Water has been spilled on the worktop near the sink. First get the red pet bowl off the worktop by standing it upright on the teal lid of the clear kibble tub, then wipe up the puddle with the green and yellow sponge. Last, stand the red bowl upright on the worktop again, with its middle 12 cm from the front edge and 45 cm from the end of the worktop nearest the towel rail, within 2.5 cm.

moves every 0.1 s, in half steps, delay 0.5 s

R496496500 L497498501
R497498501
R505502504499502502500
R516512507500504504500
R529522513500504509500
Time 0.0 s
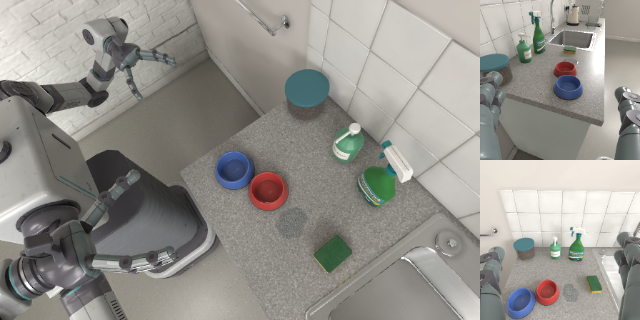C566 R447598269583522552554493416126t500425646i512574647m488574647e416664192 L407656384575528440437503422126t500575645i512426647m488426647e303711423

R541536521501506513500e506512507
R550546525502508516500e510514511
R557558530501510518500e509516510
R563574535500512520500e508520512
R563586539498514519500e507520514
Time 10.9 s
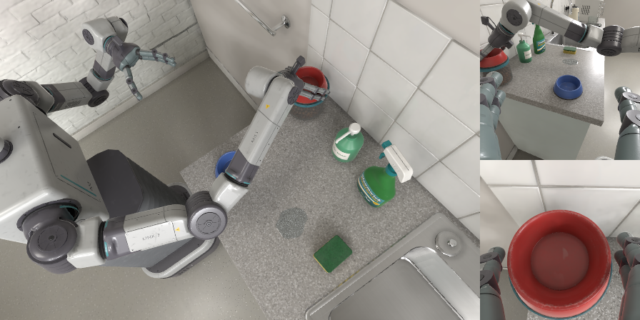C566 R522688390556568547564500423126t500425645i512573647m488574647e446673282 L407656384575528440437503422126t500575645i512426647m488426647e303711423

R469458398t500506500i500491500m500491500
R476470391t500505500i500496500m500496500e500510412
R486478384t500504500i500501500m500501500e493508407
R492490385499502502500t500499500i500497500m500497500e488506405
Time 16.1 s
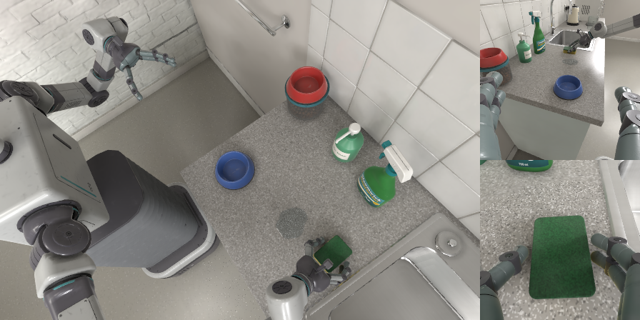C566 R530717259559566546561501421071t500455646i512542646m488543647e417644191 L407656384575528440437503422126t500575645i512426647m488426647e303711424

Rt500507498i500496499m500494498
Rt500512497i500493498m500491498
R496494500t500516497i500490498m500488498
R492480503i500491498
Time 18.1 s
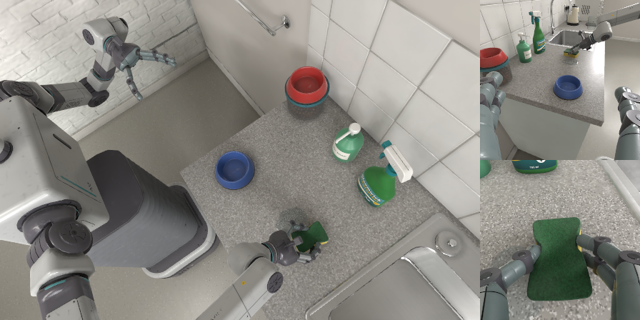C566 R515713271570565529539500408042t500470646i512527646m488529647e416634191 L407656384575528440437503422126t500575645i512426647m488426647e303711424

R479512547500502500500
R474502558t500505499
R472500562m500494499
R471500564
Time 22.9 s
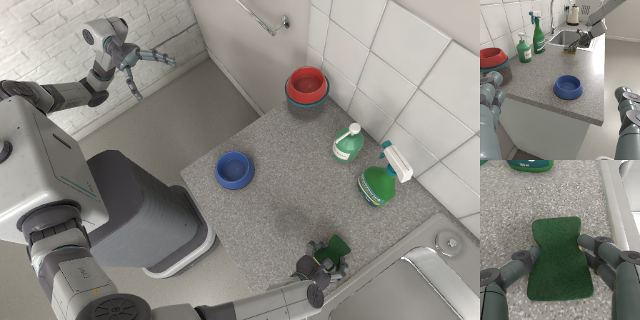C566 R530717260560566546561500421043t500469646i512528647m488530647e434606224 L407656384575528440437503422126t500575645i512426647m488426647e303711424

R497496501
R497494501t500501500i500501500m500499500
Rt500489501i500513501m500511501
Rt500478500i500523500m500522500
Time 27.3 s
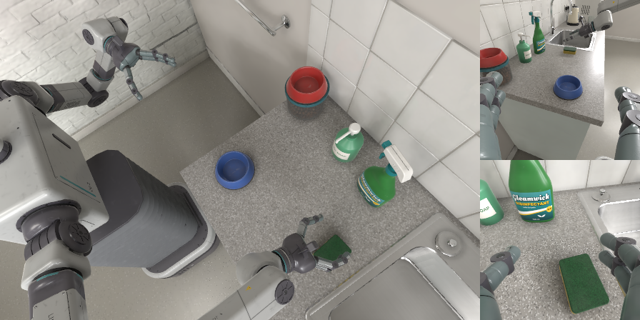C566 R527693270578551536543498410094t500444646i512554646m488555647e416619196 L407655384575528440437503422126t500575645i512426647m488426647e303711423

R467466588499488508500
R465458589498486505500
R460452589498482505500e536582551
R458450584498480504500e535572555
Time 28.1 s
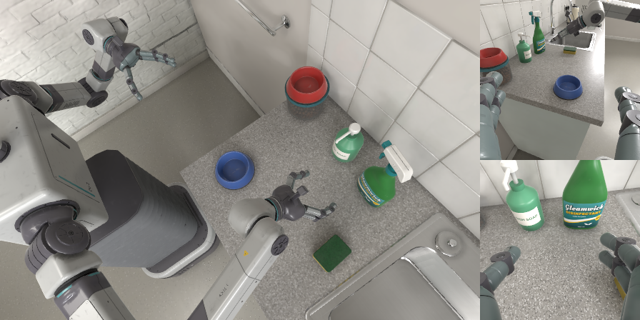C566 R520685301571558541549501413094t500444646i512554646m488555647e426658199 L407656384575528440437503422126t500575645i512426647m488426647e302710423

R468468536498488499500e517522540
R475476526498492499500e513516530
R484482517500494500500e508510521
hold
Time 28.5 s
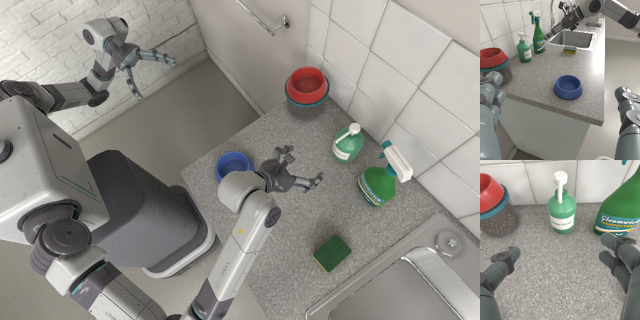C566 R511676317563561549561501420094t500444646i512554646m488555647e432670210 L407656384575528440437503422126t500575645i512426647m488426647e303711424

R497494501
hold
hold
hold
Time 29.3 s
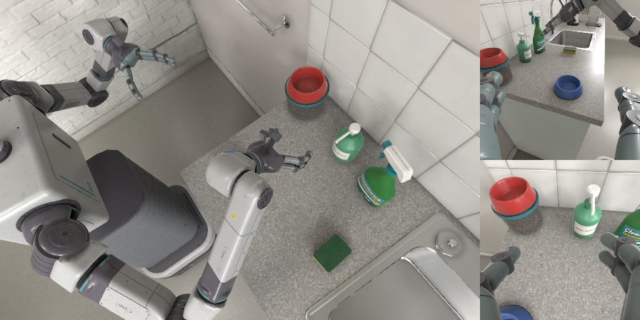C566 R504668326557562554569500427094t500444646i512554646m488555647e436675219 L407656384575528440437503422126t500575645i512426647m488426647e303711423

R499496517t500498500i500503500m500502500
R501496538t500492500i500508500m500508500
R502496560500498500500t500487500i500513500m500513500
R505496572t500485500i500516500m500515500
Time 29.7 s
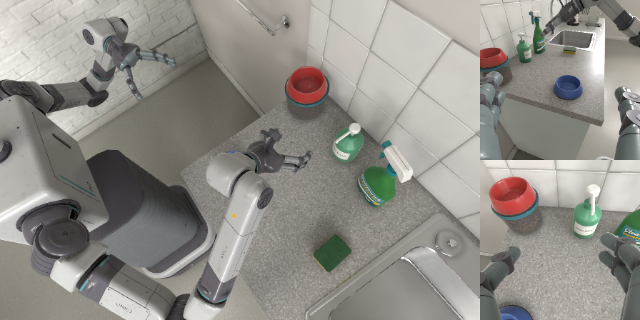C566 R504668326557562554569500427094t500444646i512554646m488555647e436675219 L407656384575528440437503422126t500575645i512426647m488426647e303711423

R507496588498496499500t500491500m500508500
R507496597498494499500i500506500m500506500
R508498600500494500500t500497500
R510500601500494500500
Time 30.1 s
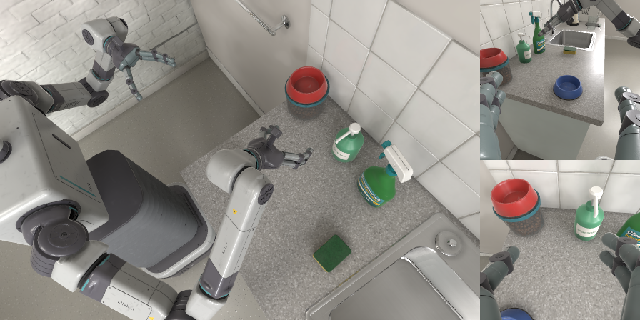C566 R505668330557561554569500427099t500441646i512557647m488557647e438676222 L407655383575528440437503422126t500575645i512426647m488426647e303711423

R512506600501492498500
R513510598501492498500e508502591
R516518586500494500500
R517520575500496500500
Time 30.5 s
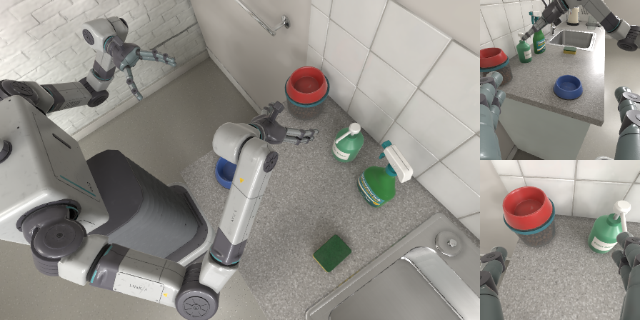C566 R507668347555562555571500429126t500427646i512574646m488572647e444678239 L407656384575528440437503422126t500575645i512426647m488426647e303711423

R517522551501498498500
R512522532501498498500
R507514514
hold
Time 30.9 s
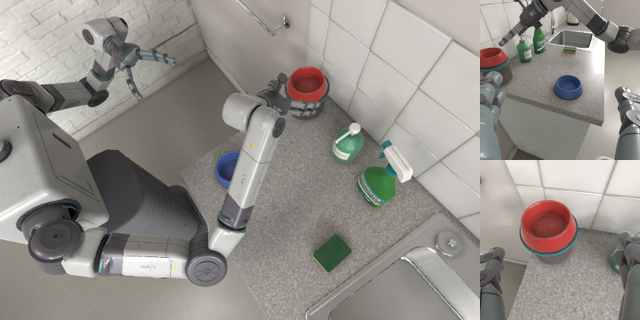C566 R510670368552562558574500433126t500425646i512574647m488574647e447678257 L407656384575528440437503422126t500575645i512426647m488426647e303711423

hold
hold
hold
hold
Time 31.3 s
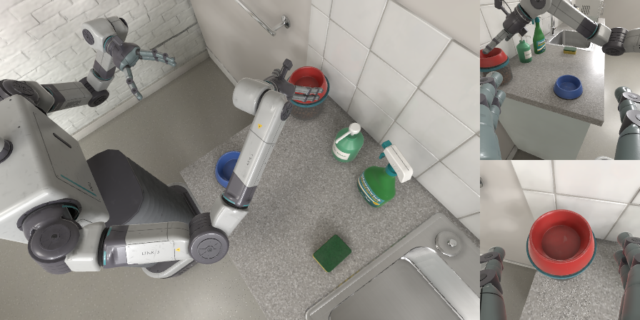C566 R513675380551563559576500435126t500425646i512574647m488574647e447677268 L407656384575528440437503422126t500575645i512426647m488426647e303711424

hold
hold
R508506506
R515514515
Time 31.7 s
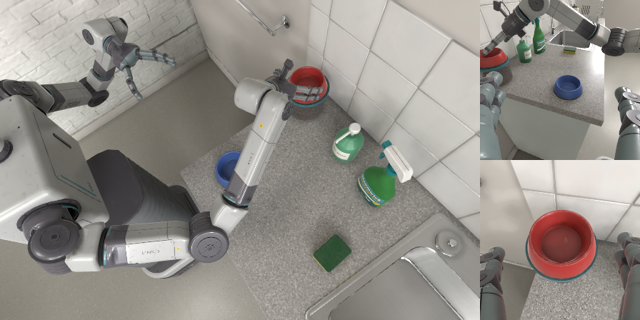C566 R514676381551562559576500435126t500425646i512574647m488574647e447678269 L407656384575528440437503422126t500575645i512426647m488426647e303711424

R522526525
R525532528502500501500
R525538528
R521536522
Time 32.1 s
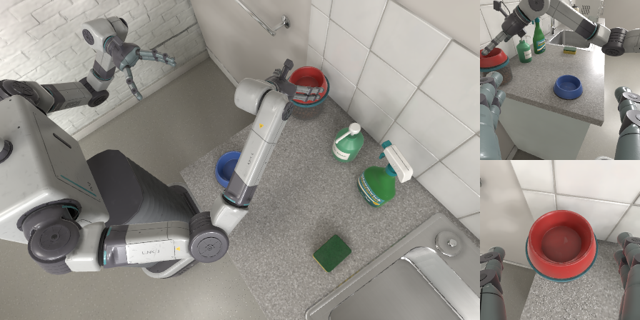C566 R514676381551562559576500435126t500425646i512574647m488574647e447678268 L407656384575528440437503422126t500575645i512426647m488426647e303711424

R513530515
R508520508
R501510503
hold
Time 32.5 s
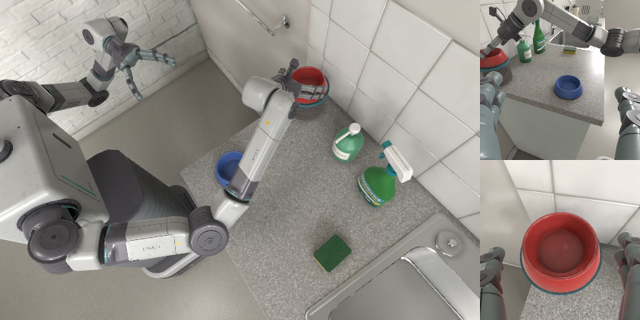C566 R518681386551562559576500435126t500425646i512574647m488574647e446677273 L407656384575528440437503422126t500575645i512426647m488426647e303711424

hold
hold
Rt500506500i500494500m500495500
Rt500512500i500489500m500489500
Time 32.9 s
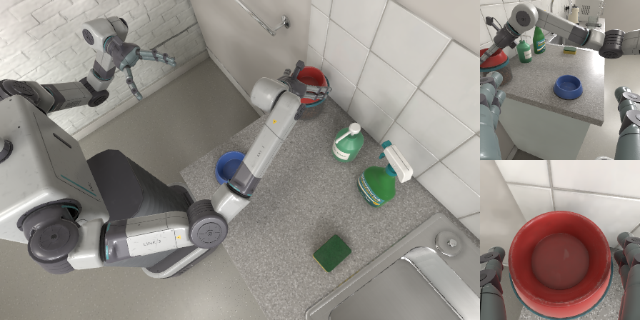C566 R522688390550562560576501435126t500425646i512574647m488574647e445678277 L407656384575528440437503422126t500575645i512426647m488426647e303711424

Ri500489500m500489500
Ri500489500m500502500
Rt500496500i500489500
R498496499t500499501i500501500m500496501
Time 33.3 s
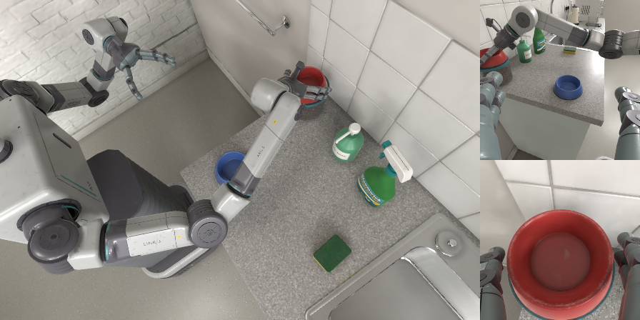C566 R522688390551562560576500435126t500425646i512574647m488574647e445678277 L407656384575528440437503422126t500575645i512426647m488426647e303711424

Rt500507502i500499500m500491501
Rt500516503i500497501m500487502
Rt500516503i500490502m500487502
Rt500514503m500486503
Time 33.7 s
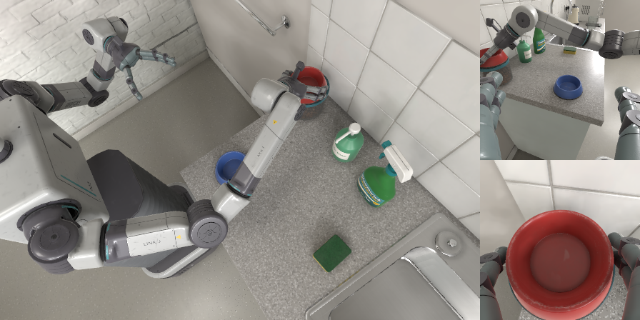C566 R522688390551562560576500435116t500432645i512561647m488569646e445678277 L407656384575528440437503422126t500575645i512426647m488426647e303711424

Rt500514502i500489501m500484502
R499496497t500515502i500490501
R496490489m500486502
R492478474i500492501
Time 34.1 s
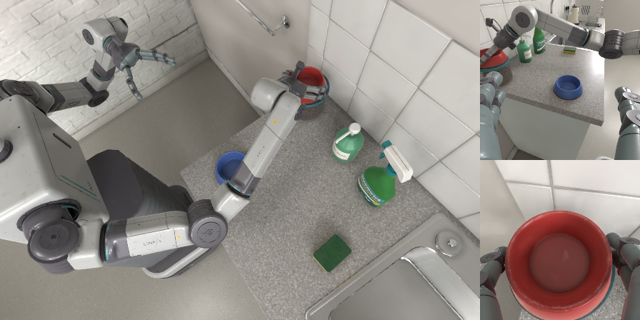C566 R522688390551562560576501435115t500432646i512560647m488567647e445678277 L407656384575528440437503422126t500575645i512426647m488426647e303711424

R488472453e502510466
R483474429e501516444
R478480407500502500500e499520423
R476484393500508500500
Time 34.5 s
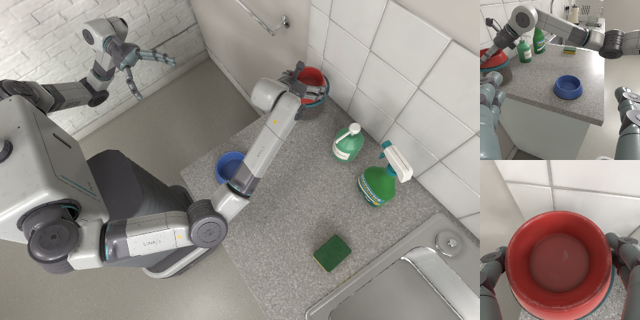C566 R522688390551562560576501435113t500432646i512558647m488565647e445678277 L407656384575528440437503422126t500575645i512426647m488426647e303711423

R474492387500514500500
R474496387500518500500
R473500389500518500500
R474502387499520502500
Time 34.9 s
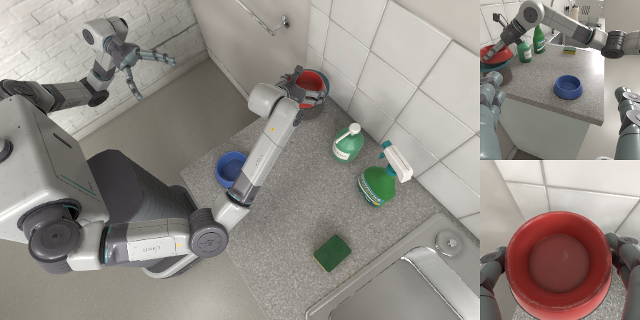C566 R520684381551562560576500435113t500432645i512558647m488566646e446680269 L407656384575528440437503422126t500575645i512426647m488426647e303711424

R473506389499522502500e473496409
R472508387500524500500e467492407
R472510387500524500500
R474512387499524502500
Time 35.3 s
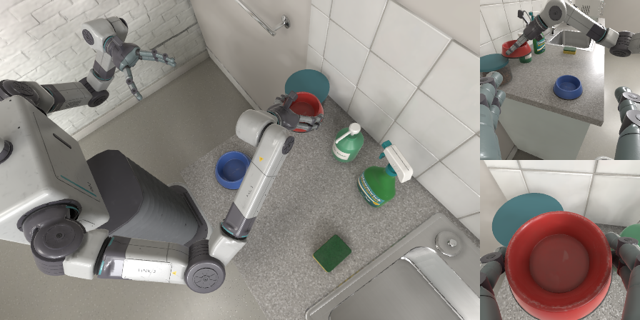C566 R515683359556562555570500429113t500432645i512558647m488566646e444683248 L407656384575528440437503422126t500575645i512426647m488426647e303711424

R474514386499524502500
R474518387500524500500
R474518396500522500500
R478516411500520500500
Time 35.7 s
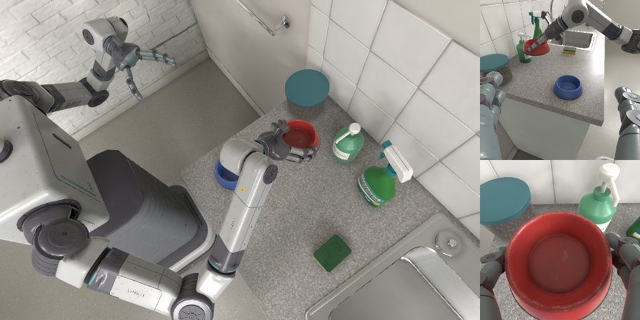C566 R510684335564562546558500419113t500432645i512558647m488566646e438682228 L407656384575528440437503423126t500575645i512426647m488426647e303711424

R480516421499518502500
R481516430499514502500
R479518429498514499500m500485503e468340479
R479518429498514499500
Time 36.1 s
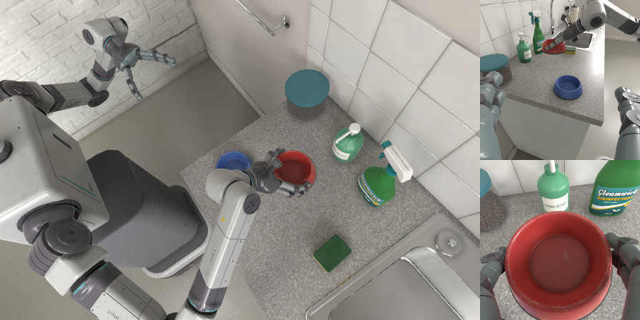C566 R505688312571562535544501410113t500432645i512558647m488566646e429672206 L407656384575528440437503423126t500575645i512426647m488426647e303711424

R478524416500518500500
R476534402499518502500
R474542396499518502500
R476546402500516500500
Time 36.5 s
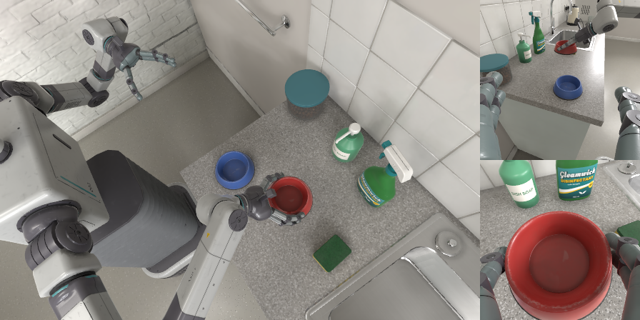C566 R501692295574562526532501405113t500432645i512558647m488566646e421643194 L407656384575528440437503422126t500575645i512426647m488426647e303711424

R478552411500514500500 L497498501
R480552423
R485548445
R491538467
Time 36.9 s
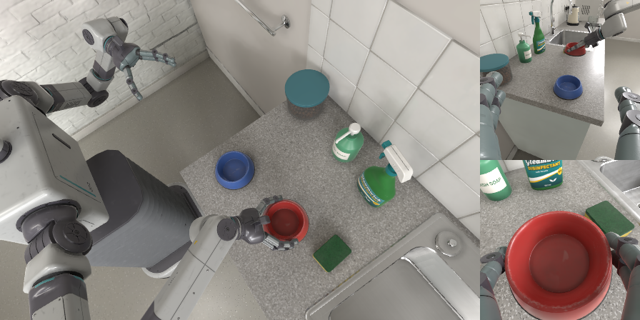C566 R497698277577562517521501402113t500432645i512558647m488566647e413619193 L407656384575528440437503422126t500575645i512426647m488426647e303711423

R493528486
R496518494
R496508498
R497500501
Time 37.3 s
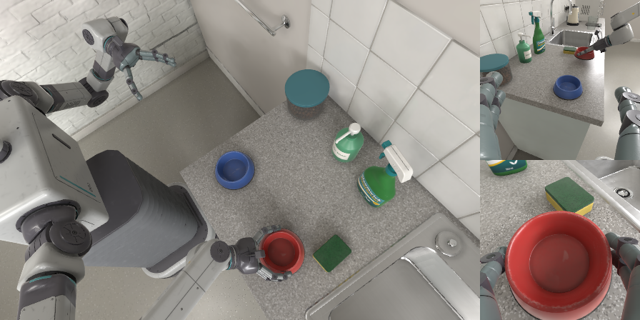C566 R493709259578562510512501401113t500432645i512558647m488566647e406613192 L407656384575528440437503423126t500575645i512426647m488426647e303711423

hold
hold
Rt500510502i500495500m500490502
R497496501t500502500i500499500m500498500
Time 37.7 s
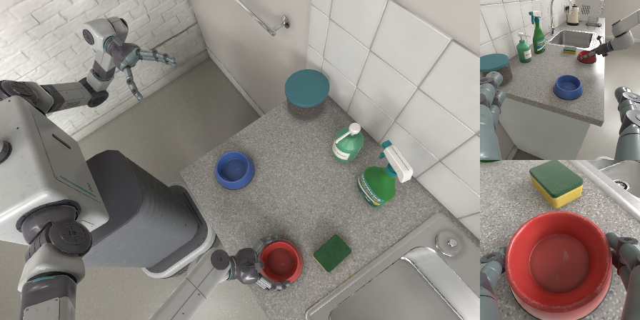C566 R492716254578562510512501401113t500432645i512558647m488566647e407615191 L407656384575528440437503422126t500575645i512426647m488426647e303711423

R497494501t500499500i500501500m500501500
R497490501t500499500i500501500m500501500
R496476500t500498500i500502500m500502500
R492458499t500498500i500503500m500502500
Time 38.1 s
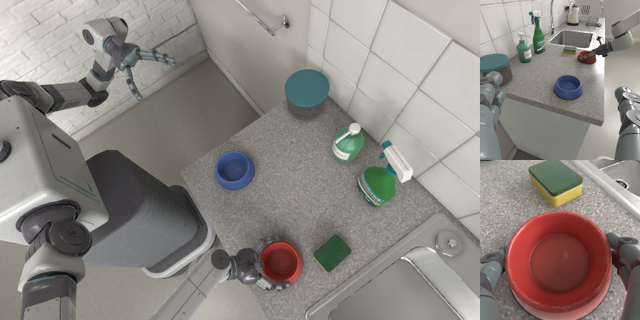C566 R492717254578562510512500401113t500432645i512559647m488566647e407616191 L407656384575528440437503422126t500575645i512426647m488426647e303711423

R487436499t500495500i500509500m500506500
R485418500499500497500i500512500
R483404499501500494500
R479400497501500492500
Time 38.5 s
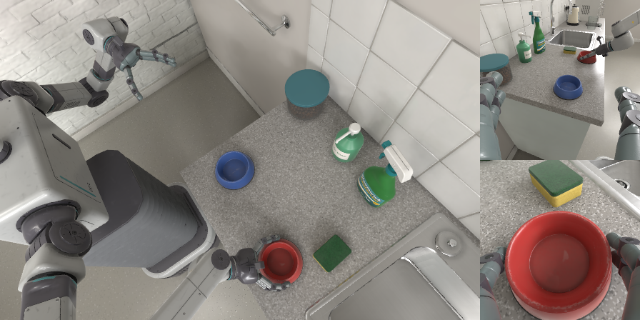C566 R492716254578562510512501401117t500430645i512560647m488568646e407615191 L407656384575528440437503422126t500575645i512426647m488426647e303711423

R479414497501500494500i500501500
R483434499500500496500e449470506
R491462500e472492499
hold
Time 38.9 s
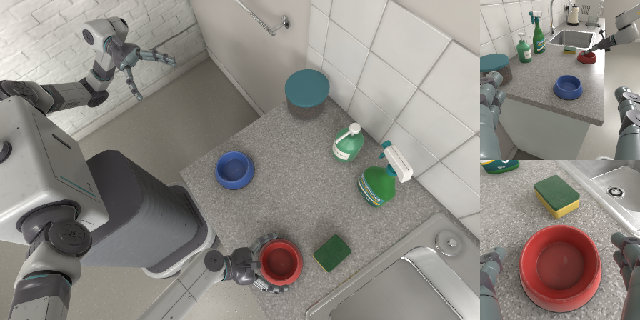C566 R490705254578562510512500401126t500426645i512569647m488573646e400606193 L407656384575528440437503422126t500575645i512426647m488426647e303711423

hold
hold
hold
R496496500
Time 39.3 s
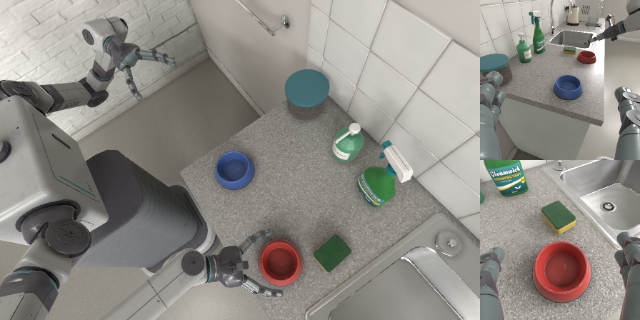C566 R487688254581558510512500401126t500425645i512574647m488574646e387595195 L407656384575528440437503422126t500575645i512426647m488426647e303711423

hold
hold
hold
hold
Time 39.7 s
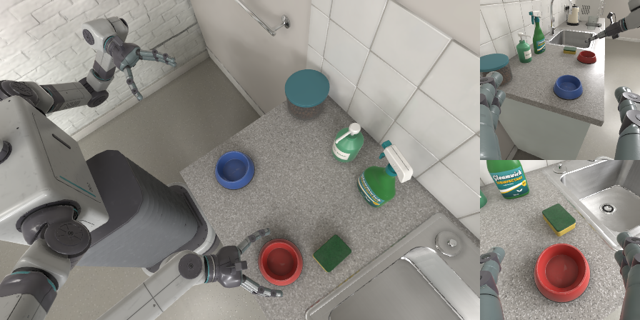C566 R487686253581558510512500401126t500425645i512574647m488574646e386595195 L407656384575528440437503422126t500575645i512426647m488426647e303711423

hold
hold
hold
hold
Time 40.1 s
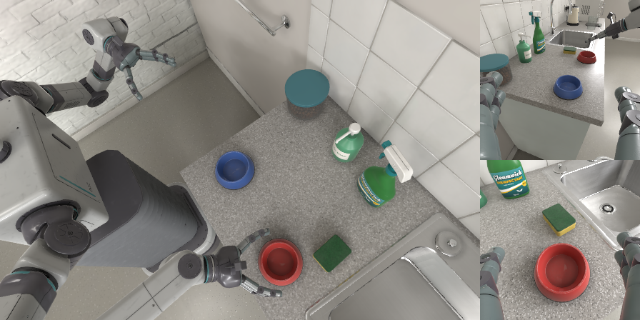C566 R487686253581558510512500401126t500425645i512574647m488574646e386595195 L407656384575528440437503422126t500575645i512426647m488426647e303711423

hold
hold
hold
hold
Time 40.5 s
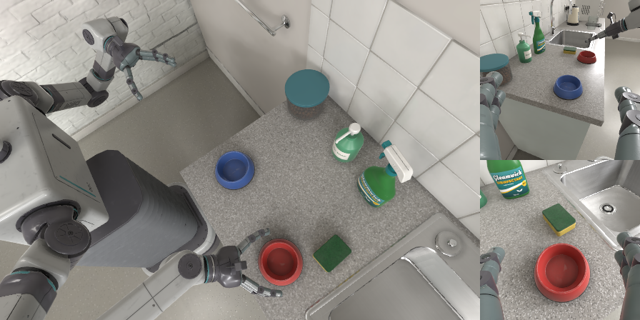C566 R487686254581558510512500401126t500425645i512574647m488574646e386595195 L407656384575528440437503422126t500575645i512426647m488426647e303711423

hold
hold
hold
hold
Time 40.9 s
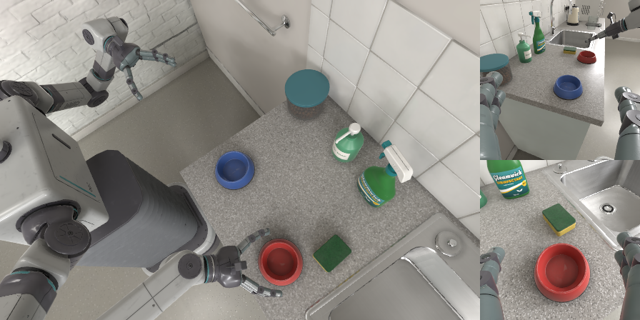C566 R487686254581558510512500401126t500425645i512574647m488574646e386595195 L407656384575528440437503422126t500575645i512426647m488426647e303711423

done
